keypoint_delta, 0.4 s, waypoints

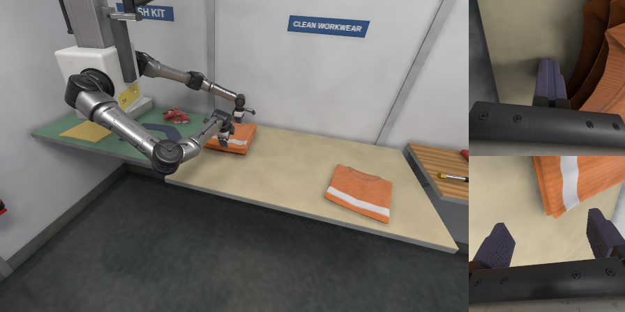R -10 583 1027, 15 82 55, 20 -57 79, 94. L 68 736 1489, 0 100 -2, -28 -2 -96, 0. Base. Camera 1555, 3 57 82, 100 -5 0

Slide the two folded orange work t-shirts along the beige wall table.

R500500500 L500500500 B499494500
